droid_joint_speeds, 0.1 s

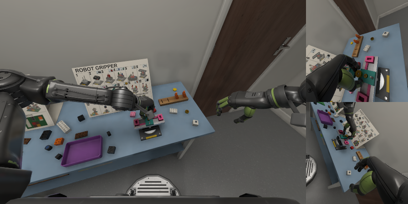R joints 87 95 -79 129 106 -61 -19, 343 -301 1043, 1 0 -100, 64 77 1, 48, tips 15 16 124, 24 78 125, 7 78 126, -10 40 66, -21 39 59. L joints 94 35 -106 123 50 -58 67, 419 30 947, 0 1 -100, -82 57 0, 30, tips 14 -24 124, 24 -70 125, 6 -69 125, -10 -40 64, -22 -40 57. Torso joints 440. Base. Head 0 49. Camera 100 -1 1407, 66 0 -75, 0 -100 0

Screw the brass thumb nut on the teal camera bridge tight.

[0.00, 0.00, 0.01, 0.01, -0.01, -0.01, 0.02, 0.50, 0.000, 0.000, 0.000, 0.000, 0.000, 0.000, 0.000, 0.000, 0.000, 0.000, 0.000, 0.000, 0.000, 0.000, 0.000, -0.09, -0.14, 0.07, 0.07, -0.13, -0.55, 0.69, 0.69, 0.000, 0.000, 0.000, 0.000, 0.000, 0.000, 0.000, 0.000, 0.000, 0.000, 0.002, 0.011, 0.000, 0.000, 0.000, -0.001, 0.000, 0.000, 0.00, 0.00, 0.00]
